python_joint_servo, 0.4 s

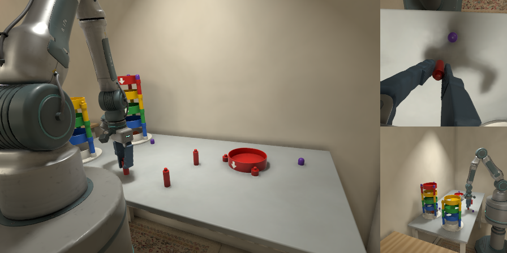R joints -19 30 139 -3 11 37, 363 104 49, 0 0 -100, 26 96 0, 20. Torso joints 94. Base. Camera -181 -462 397, 86 43 -28, 43 -90 -6
arm.servo_j([-0.337, 0.515, 2.423, -0.050, 0.200, 0.652])
arm.gripper.move(0.020)
torso.move(0.094)
base.move(0.000, 0.000, 0.000)

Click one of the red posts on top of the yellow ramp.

arm.servo_j([-0.476, 0.292, 2.406, -0.026, 0.443, 0.781])
arm.gripper.move(0.000)
